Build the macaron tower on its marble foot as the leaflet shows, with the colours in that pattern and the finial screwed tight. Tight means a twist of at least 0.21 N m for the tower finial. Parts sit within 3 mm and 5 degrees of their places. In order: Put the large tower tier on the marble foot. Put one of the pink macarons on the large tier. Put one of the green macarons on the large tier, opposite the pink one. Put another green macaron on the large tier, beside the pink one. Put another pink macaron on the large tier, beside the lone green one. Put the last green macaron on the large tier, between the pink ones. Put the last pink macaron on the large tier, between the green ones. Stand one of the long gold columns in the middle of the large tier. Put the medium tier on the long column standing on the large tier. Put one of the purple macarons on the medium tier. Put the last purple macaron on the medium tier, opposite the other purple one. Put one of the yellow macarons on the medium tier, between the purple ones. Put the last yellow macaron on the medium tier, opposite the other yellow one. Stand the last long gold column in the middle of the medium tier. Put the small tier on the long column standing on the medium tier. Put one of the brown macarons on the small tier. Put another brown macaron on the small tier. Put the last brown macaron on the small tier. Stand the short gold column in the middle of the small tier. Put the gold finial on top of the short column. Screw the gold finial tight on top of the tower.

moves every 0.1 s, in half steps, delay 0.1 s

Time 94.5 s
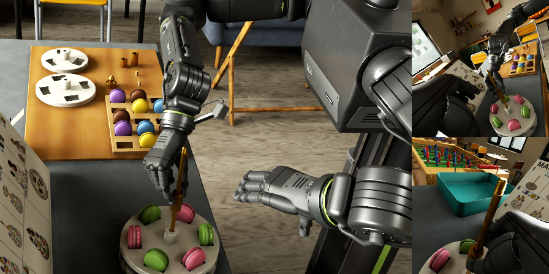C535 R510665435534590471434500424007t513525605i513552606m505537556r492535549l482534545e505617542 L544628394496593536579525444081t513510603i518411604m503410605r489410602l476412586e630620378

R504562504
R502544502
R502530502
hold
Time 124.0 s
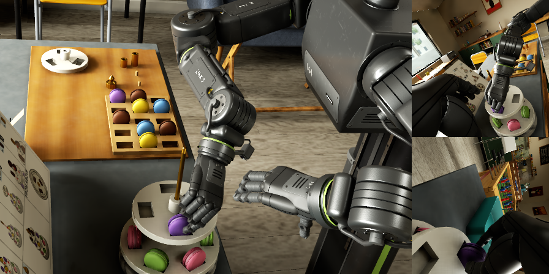C535 R515666422451586487523498403012t512521605i512555606m505537558r492534551l482534547e512626523 L544628394496593536579525444081t513510603i518411604m503410605r489410602l476412586e629620378

R502494502t500498500i500503500
R502488504t500497500i500503500
R504468508500498498500t500492500i500509500m500500501r500500501l500500501
R507450518500494498500t500492500i500510500m500500502r500500502
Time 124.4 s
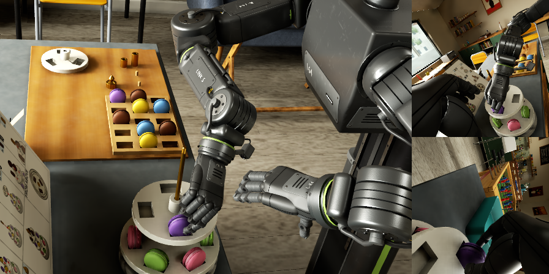C535 R515665422451586487523498403016t512519605i513558606m505537558r492534551l482534546e511625523 L544628394496593536579525444081t513510603i518411604m503410605r489410602l476412586e629620378

R517444553502480494500m500499503
R529450594504468492500m500500503r500500502l500500501
R530466632505458490500l500500501
R527484656507456490500r500500502l500500501
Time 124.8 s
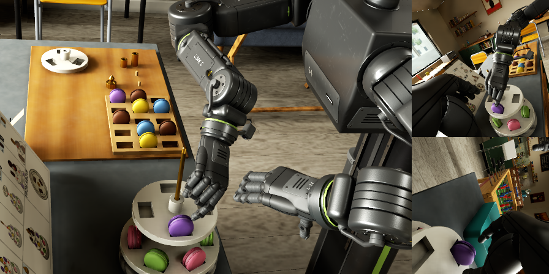C535 R518658428454587484531499405028t512511605i513567606m505536561r492534553l482534548e508621529 L544628394496593536579525444081t513510603i518411604m503410605r489410602l476412586e629620378

R516500669507460490500l500500501
R506510673507466490500l501499502
R492516674507474490500e516486675
R482520671507480490500e530480674
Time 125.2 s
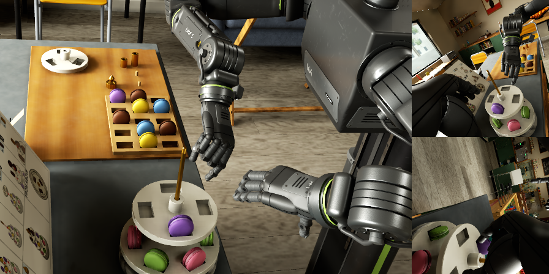C535 R520657453462589476551499414029t512511605i513568606m505537562r492534555l482533549e505619554 L544628394496593536579525444081t513510603i518411604m503410605r489410602l476412586e629621378

R472522671507486490500
R464524668507492490500
R454522666
R446524665504500492500
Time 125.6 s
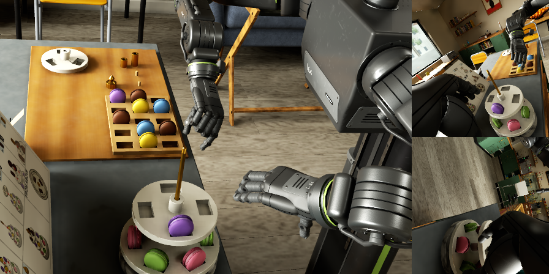C535 R517660480468592476559499419029t512511605i513568606m505537562r492534555l482533550e511617582 L544628394496593536579525444081t513510603i518411604m503410605r489410602l476412586e629621378

R440524663504504492500
R434526660504508492500
R429528656504512492500
R423528654504516492500e578482573
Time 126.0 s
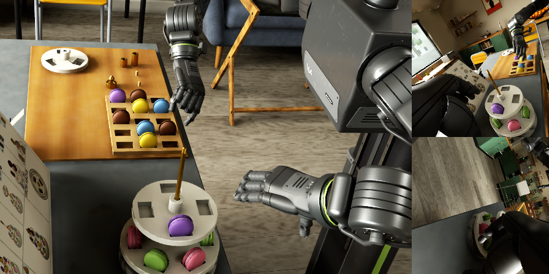C535 R507664505472593478558498419029t512511605i513568606m505537562r492534555l482533550e525616603 L544628394496593536579525444081t513510603i518411604m503410605r489410602l476412586e629621378

R417530651502520492500
R413530649502522492500
R411534647503524490500
R407534643503528490500
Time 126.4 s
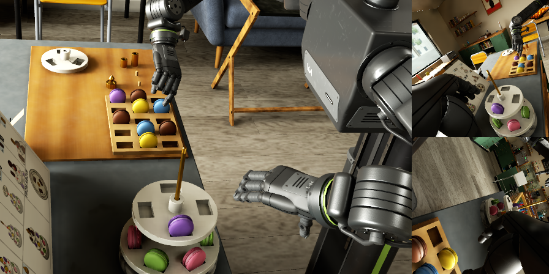C535 R495669529474595481550496413029t512511605i513568606m505537562r492534555l482533550e536614614 L544628394496593536579525444081t513510603i518411604m503410605r489410602l476412586e629621378

R404540639503530490500
R404544631502532492500
R413550613503528490500
R426552592503526490500
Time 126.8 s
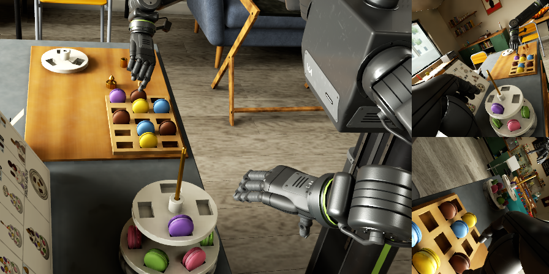C535 R479674551477596485536494407029t512511605i513568606m505537562r492534555l482533550e539615615 L544628394496593536579525444081t513510603i518411604m503410605r489410602l476412586e629621378

R448550563502518492500e473516478
R470546538502512494500
R487532519
hold
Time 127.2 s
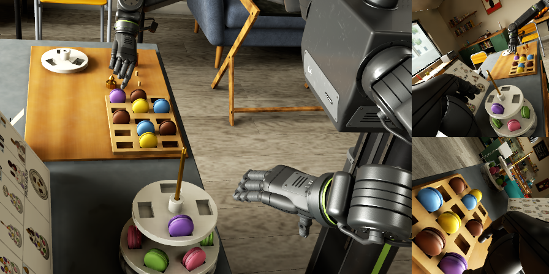C535 R469682563481597488525493403029t512511605i513568606m505537562r492534555l482533550e535618612 L544628394496593536579525444081t513510603i518411604m503410605r489410602l476412586e629620378

hold
hold
hold
hold
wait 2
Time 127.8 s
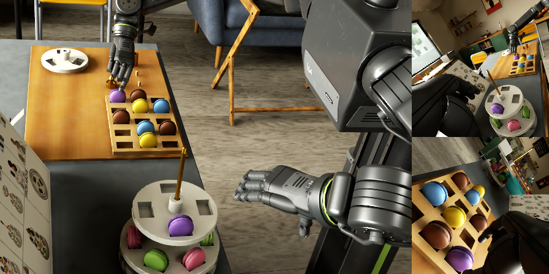C535 R469685564481598489524494403029t512511605i513568606m505537562r492534555l482533550e535618612 L544628394496593536579525444081t513510603i518411604m503410605r489410602l476412586e629620378

R502498498
hold
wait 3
R502518500t500505500i500494500
R502536498498500500500
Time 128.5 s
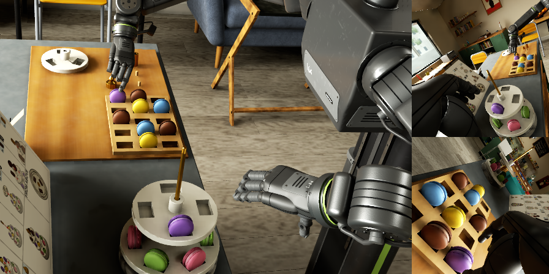C535 R469685564481598489524494403029t512511605i513568606m505537562r492534555l482533550e535618612 L544628394496593536579525444081t513510603i518411604m503410605r489410602l476412586e629620378

R502542498t500505500
R502536498t500505500i500493500
Ri500493500
R504510498t500504500i500493500
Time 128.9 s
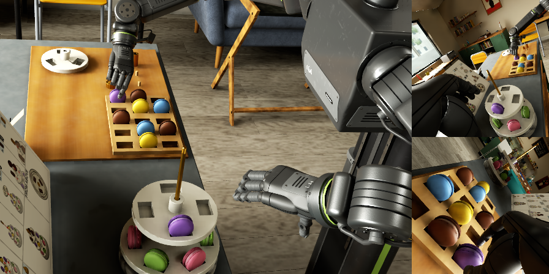C535 R469691563481598488524493403019t512517605i513560606m505537562r492534555l482533550e534621610 L544628394496593536579525444081t513510603i518411604m503410605r489410602l476412586e629620378

Rt500504500i500492500
Rt500505500i500493500
Rt500505500i501492500
R502496500t501505499i501494498
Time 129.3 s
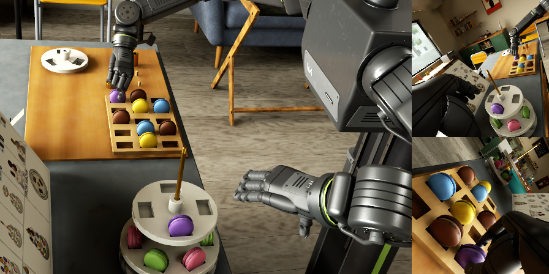C535 R469692563481598488524493403013t512520605i513553607m505537562r492534555l482533550e534622610 L544628394496593536579525444081t513510603i518411604m503410605r489410602l476412586e629620378

R502480500t501508498i502490496m500500497r500500498l500500498
R502460498t501509498
R509442477500498502500t501512497i502489497r500500497
R521434447498496504500t501512498m500500497l500500498
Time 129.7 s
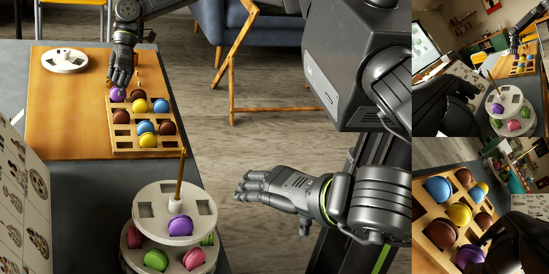C535 R469688563481598488524493403012t513519605i513551606m505537560r492534554l482533548e534621611 L544628394496593536579525444081t513510603i518411604m503410605r489410602l476412586e629620378

R533436410498494504500e500472506
R545444378498494504500m500500497r500500498l501500498e490478497
R552452359498494502500
R557458351498494502500m500500498r499500498l500501498
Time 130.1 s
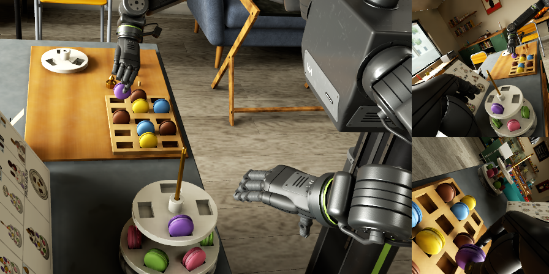C535 R474679548479597487527493404012t513520605i514552606m506537557r492534552l483533546e535616612 L544628394496593536579525444081t513510603i518411604m503410605r489410602l476412586e629620378

R557462347498494504500
R557464347496494504500m500500498r500500498
R559464345496496506500e447498451
R559464347496496508500e441492442
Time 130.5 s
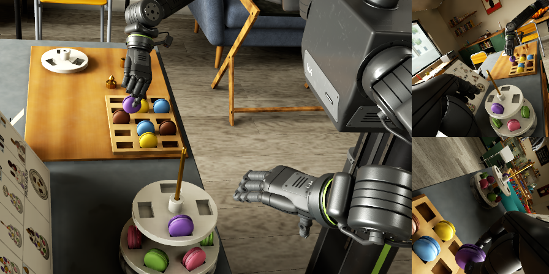C535 R483673524478597486530493405012t513520605i514552606m506537555r492534550l482534545e530616608 L544628394496593536579525444081t513510603i518411604m503410605r489410602l476412586e629620378

R559464347495498510500r500501499l500501499e438490434
R559464347493498510500e434490422
R559462347493500512500
R559460347493500514500
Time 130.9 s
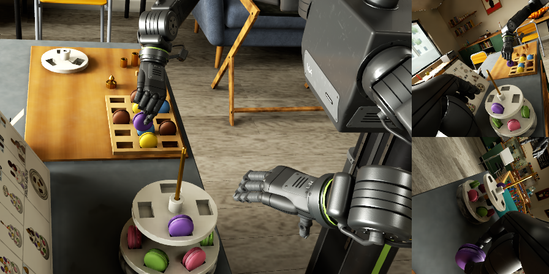C535 R491667499474595484531493405012t513520605i514552606m506537554r492535549l482535544e520615598 L544628394496593536579525444081t513510603i518411604m503410605r489410602l476412586e629620378

R559460347493502516500
R559462347493502518500
R559462349491504521500
R557464351491506523500
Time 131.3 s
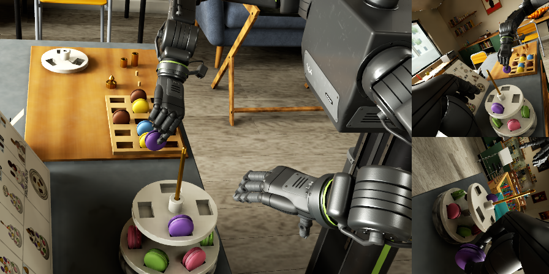C535 R500661475466592482531493405012t513520605i514552606m506537554r492535548l482535544e510614580 L544628394496593536579525444081t513510603i518411604m503410605r489410602l476412586e629621378

R554472363490506525500
R547484381490508527500
R535502416491506523500
R523518449493504520500
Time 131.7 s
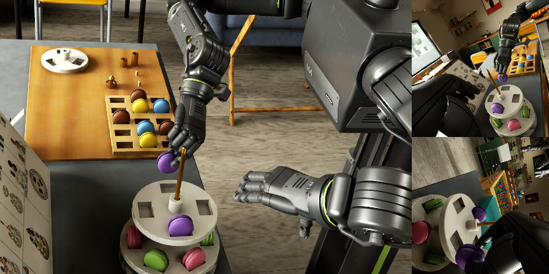C535 R508658453453586480529494405012t513520605i514552606m506537554r492535548l482535544e505618559 L544628394496593536579525444081t513510603i518411604m503410605r489410602l476412586e629621378

R511520477
hold
hold
hold
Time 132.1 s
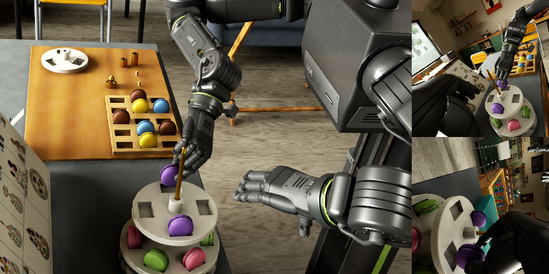C535 R510660448448582479528493404012t513520605i514552606m506537554r492535548l482535544e505622552 L544628394496593536579525444081t513510603i518411604m503410605r489410602l476412586e629621378

R502500502
Rt502511498i501489497
hold
hold
R502500506
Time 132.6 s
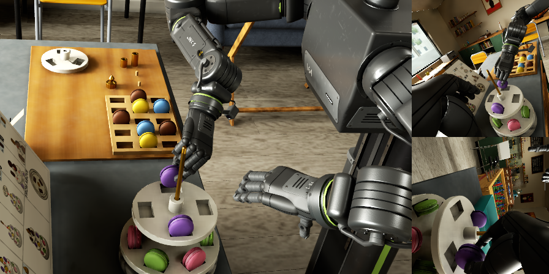C535 R510660448447582479528493404012t513520605i513552606m506537554r492535548l482535544e505623551 L544628394496593536579525444081t513510603i518411604m503410605r489410602l476412586e629621378

hold
hold
hold
hold
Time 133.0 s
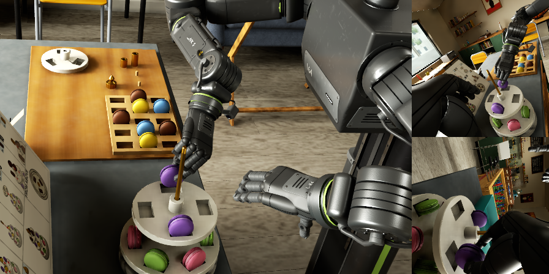C535 R510660448447582479528493404012t514520605i513552606m506537554r492535548l482535544e505623552 L544628394496593536579525444081t513510603i518411604m503410605r489410602l476412586e629621378

R502508500502500500500t500510498i501490497
R502518500504500502500t500509498i501491497m500500501l500500501
R502526500t500508498i501492498m500500502r500500501
R502526500l501499501
R502520500502500500500t500507498i501493498m500500502r500500502l501499501
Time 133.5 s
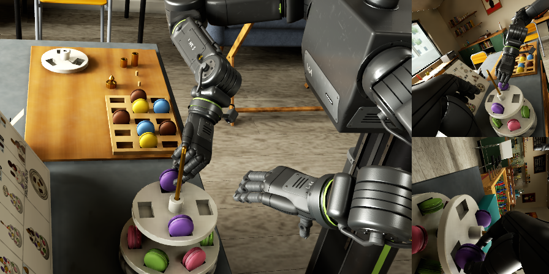C535 R510663448447582480528495404012t513520605i513552606m506537555r492535549l482535545e506624551 L544628394496593536579525444081t513510603i518411604m503410605r489410602l476412586e629621378

R502512502t500507499m500500502l501499501
R502506502l500500501
Rt500507499r500500501l500500501
Rm500500501l500500501
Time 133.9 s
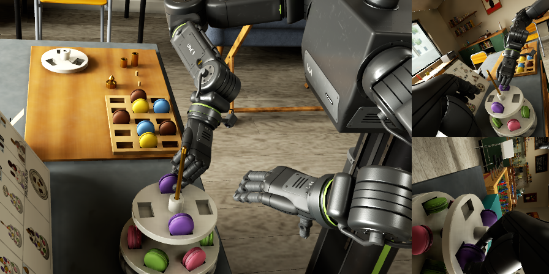C535 R510666448447583481528496404012t513520605i513552606m506537557r492535551l482534546e506625551 L544628394496593536579525444081t513510603i518411604m503410605r489410602l476412586e629621378

Rr500499501
hold
hold
Rt500503499i500497499
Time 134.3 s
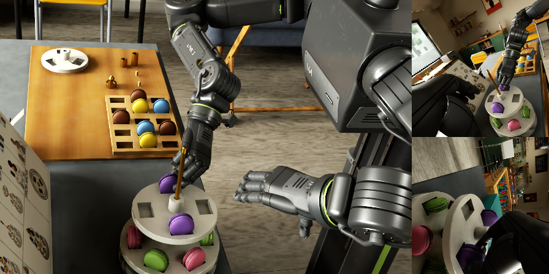C535 R510666448447583481528496404012t513520605i513552606m506537558r492534552l482534547e506625551 L544628394496593536579525444081t513510603i518411604m503410605r489410602l476412586e629621378

Rt501500500i500499500r500501500
Rt500499500i500501500
Rt500498500i500502500
R502496502t500498500i500502500
R502488504t500497500i500503500
R500470508500500496500t500494499i500509499m500500501r500499501l500500501e492468504
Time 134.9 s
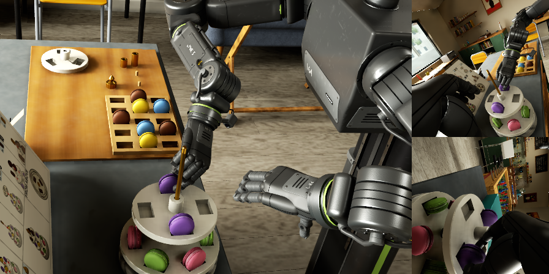C535 R510666448447583481528496404016t513517605i513554606m506537558r492535552l482534547e506625551 L544628394496593536579525444081t513510603i518411604m503410605r489410602l476412586e629621378

R497452518503502490500t500497500i500508499m500500502r500499502e489454509
R491452548507504478500t500501500i500505499r500499503l500500501
R485466585514506469500m500500503l500500501
R479492623516506463500t500503500l500500501
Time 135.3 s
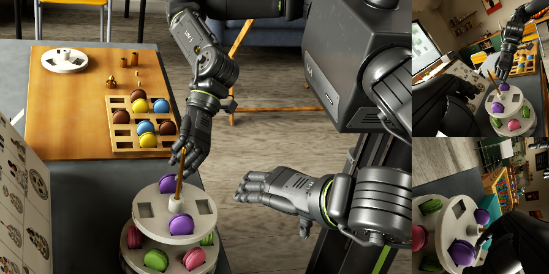C535 R509660452452586483527496404022t513515605i513562605m506537560r492534554l482534548e505620553 L544628394496593536579525444081t513510603i518411604m503410605r489410602l476412586e629621378

R471516647516508461500l500500501
R469532656514506463500l500499502
R467544658512506465500r500500501
R463550658510504469500
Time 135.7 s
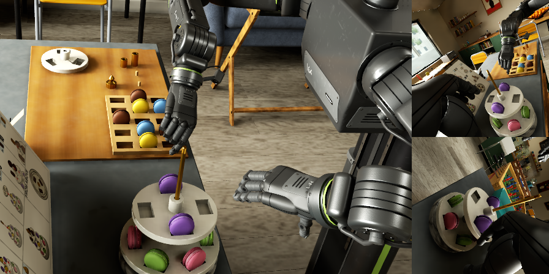C535 R505662474470595492523499403020t513516605i513562605m506537562r492534555l482533549e507615571 L544628394496593536579525444081t513510603i518411604m503410605r489410602l476412586e629621378

R461554658510502471500
R457558656508500472500e562504606
R457564652508500472500e559506588
R458566636506500474500
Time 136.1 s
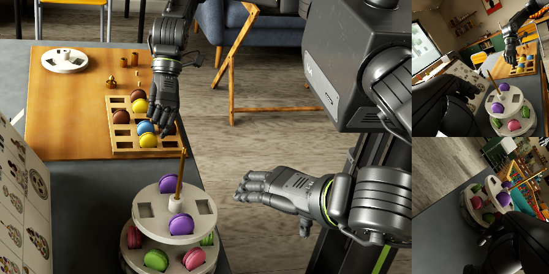C535 R499671499486599497522500402020t513517605i513562605m506537562r492534556l482533550e516616591 L544628394496593536579525444081t513510603i518411604m503410605r489410602l476412586e629621378

R465568612503500478500
R475562579503500482500
R485554547503500488500
R493536524502500492500
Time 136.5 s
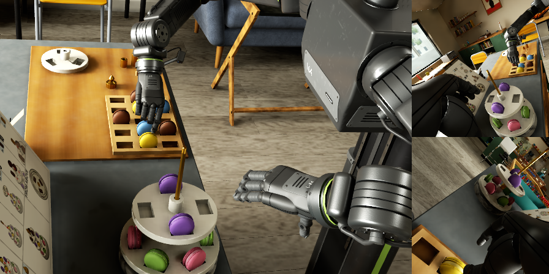C535 R493681516498600498522499402020t513517605i513562605m506537562r492534556l482533550e523619600 L544628394496593536579525444081t513510603i518411604m503410605r489410602l476412586e629620378

hold
hold
hold
hold
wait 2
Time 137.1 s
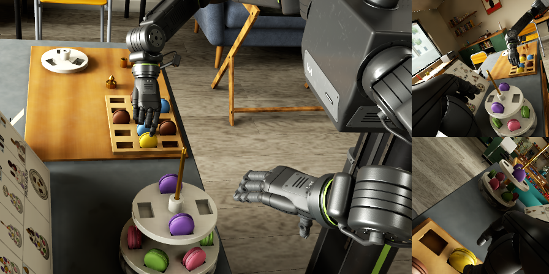C535 R493685518500600499522499402020t513517605i513562605m506537562r492534556l482533550e523621600 L544628394496593536579525444081t513510603i518411604m503410605r489410602l476412586e629620378

R502498500
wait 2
R502514500502500500500
R502530502
R502538500
R502536500
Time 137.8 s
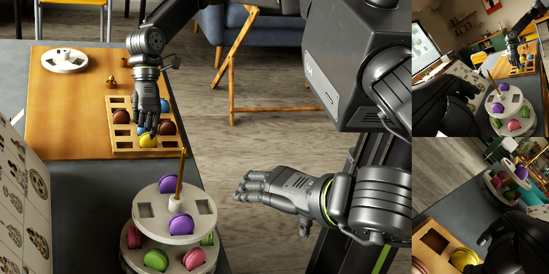C535 R493687517500600500522500403020t513517605i513562605m506537562r492534556l482533550e523621599 L544628394496593536579525444081t513510603i518411604m503410605r489410602l476412586e629620378

R502524500
hold
hold
hold
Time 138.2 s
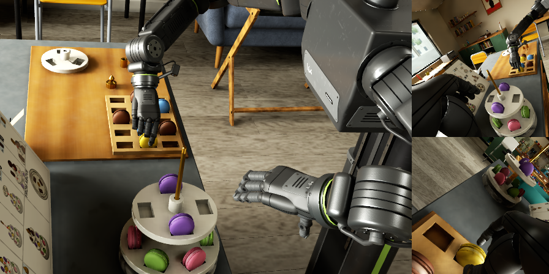C535 R493691517500600500522500402020t513517605i513562605m506537562r492534556l482533550e523624598 L544628394496593536579525444081t513510603i518411604m503410605r489410602l476412586e629620378

hold
Rt500506500i500496500
hold
Ri500495500
Rt500505500i500495500
Rt500505500
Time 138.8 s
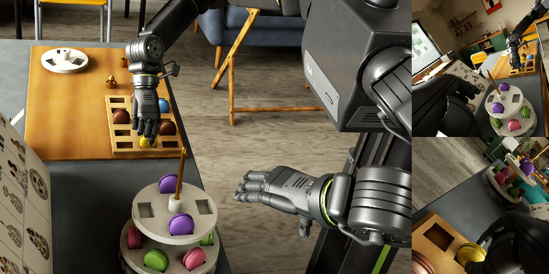C535 R493691517500600500522500402013t513521605i513558605m506537562r492534556l482533550e523624598 L544628394496593536579525444081t513510603i518411604m503410605r489410602l476412586e629620378

Rt499500500
Rt500505499i501496499r499500499
Rt500508497i501493498m500500497r500500497l501500498
R502488502
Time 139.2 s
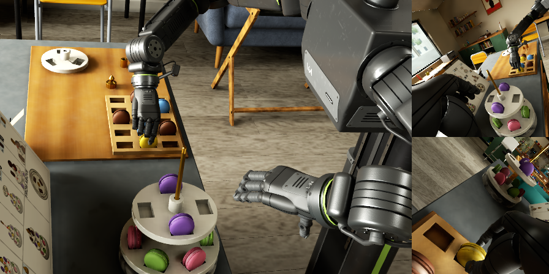C535 R493691517500600500522500402012t513522605i513556605m506537562r492534555l482533550e523624598 L544628394496593536579525444081t513510603i518411604m503410605r489410602l476412586e629620378

R502468500t501509498i501492498
R503438486500512496500m500500497r500500498l501500498e492468502
R504410460503532484500r500500498
R504398426506556472500m500500497r500500498l500500498
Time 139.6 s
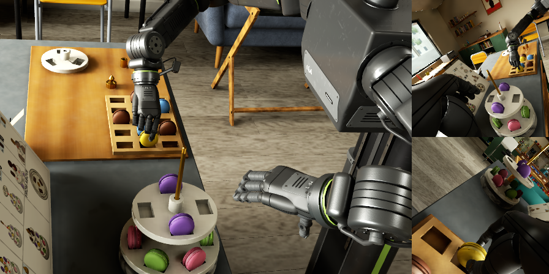C535 R493687517501600500521500402010t513523605i513556605m506537559r492534553l483533548e523622599 L544628394496593536579525444081t513510603i518411604m503410605r489410602l476412586e629620378

R506402392504572462500
R506412366498580458500m500500498r499500498l500500498
R507424352492584457500
R509434346486584457500e449476411
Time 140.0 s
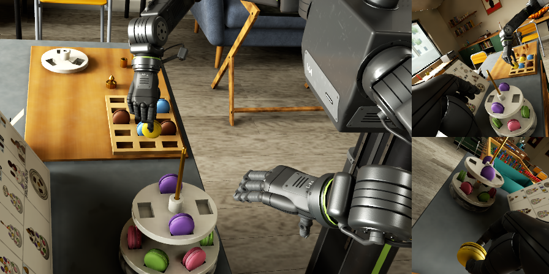C535 R494672502518598500487502401010t513524605i513556605m506537556r492534551l482533546e516615592 L544628394496593536579525444081t513510603i518411604m503410605r489410602l476412586e629621378

R509440342482584461500
R509446340476584465500
R509450340472584470500r500501499l500501499
R509456338467584474500
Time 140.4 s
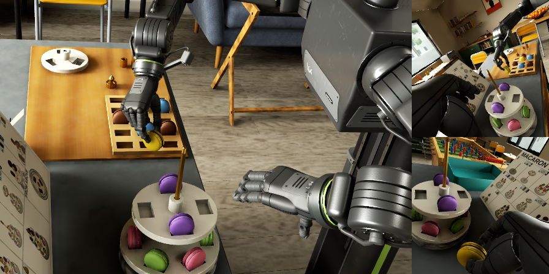C535 R495662476535592481445503417010t513524605i513556605m506537555r491533549l482533545e508612578 L544628394496593536579525444081t513510603i518411604m503410605r489410602l476412586e629620378

R509462338463584478500
R509474346463580484500
R508492362463576490500
R506512394468564494500r500501499l500501500
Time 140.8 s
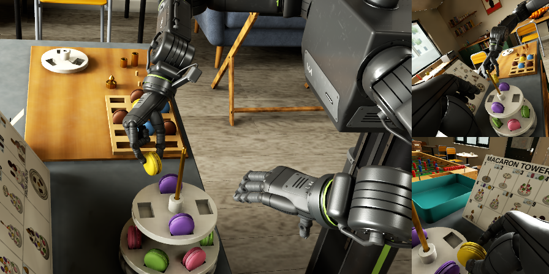C535 R497656450531581451414502449010t513524605i513556605m506537555r492534549l482534544e505618559 L544628394496593536579525444081t513510603i518411604m503410605r489410602l476412586e630620378

R504532434476546497500e524578429
R502534468484528499500
R503526490
hold
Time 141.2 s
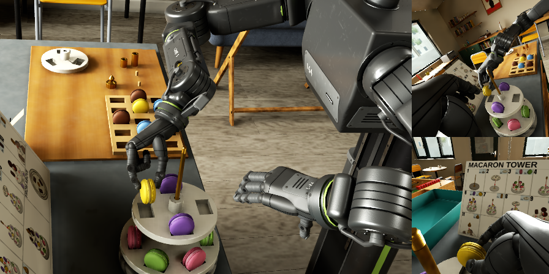C535 R497659435517572433403500475010t513524605i513556605m506537555r492535548l482535544e508630546 L544628394496593536579525444081t513510603i518411604m503410605r489410602l476412586e629620378

hold
R502500500500502500500
hold
R502498502
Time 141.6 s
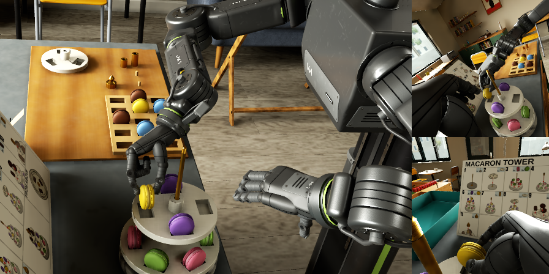C535 R497661434515571431403499477010t513524605i513556605m506537555r492535548l482535544e509633546 L544628394496593536579525444081t513510603i518411604m503410605r489410602l476412586e630620378

hold
R502502504
R502514502t501506499i500493499r500500501
R502528500i500494499l500500501
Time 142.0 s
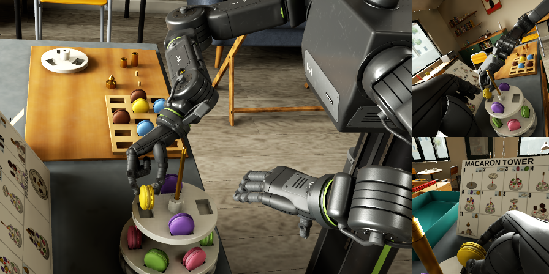C535 R497661434515571432402499478010t513524605i513556605m506537555r492535548l482535544e509633546 L544628394496593536579525444081t513510603i518411604m503410605r489410602l476412586e630620378

R502532500t501505499i500495499m500500501r500500502
R502528502m499500502l501499502
R502516502r500500502
Rt501504499m500500502
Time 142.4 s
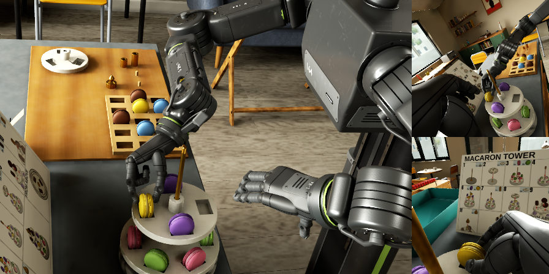C535 R497666434515571432403499478011t513523605i512556606m505537556r492535550l482534545e510636545 L544628394496593536579525444081t513510603i518411604m503410605r489410602l476412586e630620378

Ri501496499l500500501
Rt500504499m500500502
Rr500499501
hold
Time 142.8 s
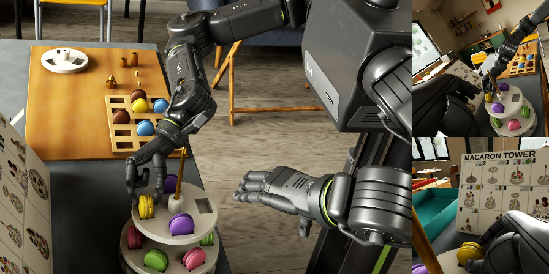C535 R497666434515571432403499478011t514523605i513556605m505537558r492535551l482534546e510636545 L544628394496593536579525444081t513510603i518411604m503410605r489410602l476412586e630620378

hold
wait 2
Rt500502500i500498500
R502498502498498500500t499500500i500499500
Rt500499500i500501500
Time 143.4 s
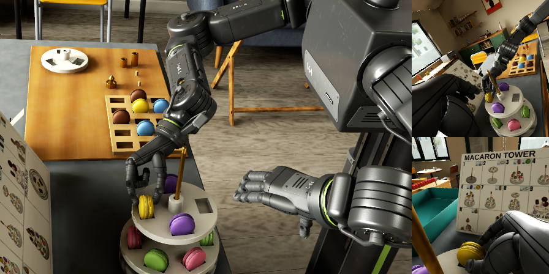C535 R497666434515571432403499478011t513523605i513557606m505537558r492534552l482534547e510636545 L544628394496593536579525444081t513510603i518411604m503410605r489410602l476412586e630620378

R502498502500500500500t500498500i500502500
R502496502t500498500i500502500
R502488504502500500500t500497500i500503500
R500472506502494500500t500492500i500508500m500500501r500500501l500500501e488472503
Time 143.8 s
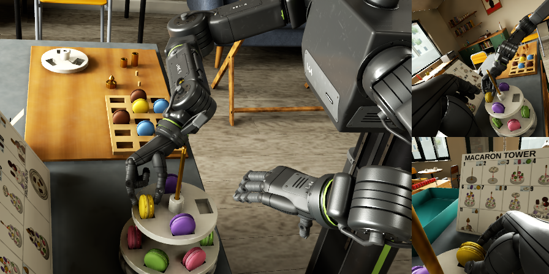C535 R497666434515571431403499477014t513521605i513559606m505537558r492534552l482534547e510636545 L544628394496593536579525444081t513510603i518411604m503410605r489410602l476412586e630620378

R497456518506486502500t500490500i500509500m500500502r500500502l500499502
R491460554516470505500m500500503
R485472593525454510500m500500503r500500502l500499502
R480492633529442512500r500500502e479398613
